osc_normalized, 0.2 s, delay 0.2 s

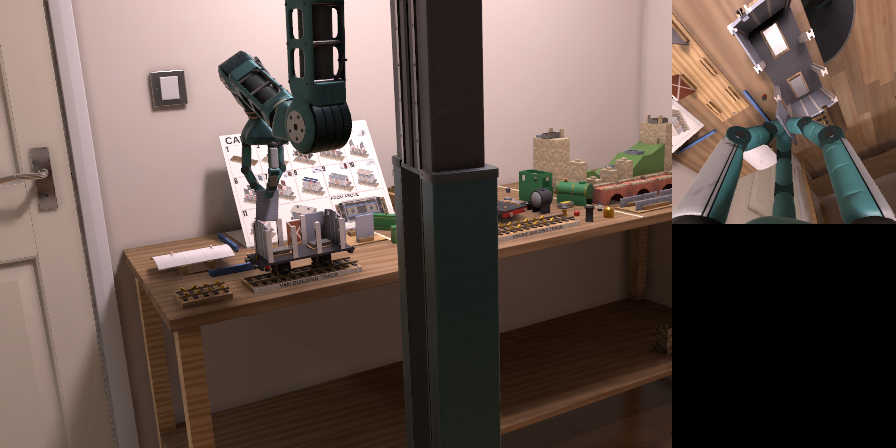R 158 -272 186, 7 5 -100, 72 69 8, 2, tips 0 -8 153, 10 6 154, -7 4 153. Base. Camera 263 1100 436, -17 -96 -24, -98 19 -7

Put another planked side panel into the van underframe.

[-0.001, 0.000, -0.019, 0.000, 0.000, 0.000, 1.00, 0.000, 0.000, 0.000, 0.000, 0.000, 0.000, 0.000, 0.000, 0.000, 0.000, 0.000, 0.000]
